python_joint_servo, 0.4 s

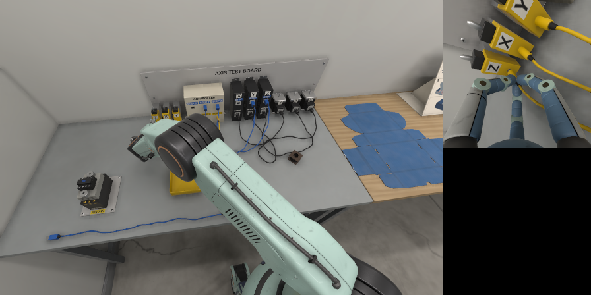R joints -41 63 70 -104 37 -53, 662 416 896, 85 1 -53, -53 0 -85, 3, tips 0 -11 144, 7 4 146, -8 4 146. Torso joints 299. Base. Head -8 54. Camera 42 200 1542, 58 -8 -81, -14 -99 0
arm.servo_j([-0.715, 1.095, 1.214, -1.807, 0.644, -0.917])
arm.gripper.move(0.003)
arm.move_thumb(0.000, -0.011, 0.144)
arm.move_index(0.007, 0.004, 0.146)
arm.move_middle(-0.008, 0.004, 0.146)
torso.move(0.299)
base.move(0.000, 0.000, 0.000)
head.move(-0.140, 0.940)

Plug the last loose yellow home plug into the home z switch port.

arm.servo_j([-0.703, 1.124, 1.150, -1.765, 0.625, -0.976])
arm.gripper.move(0.036)
arm.move_thumb(0.000, 0.015, 0.127)
arm.move_index(-0.027, -0.016, 0.112)
arm.move_middle(0.027, -0.015, 0.113)
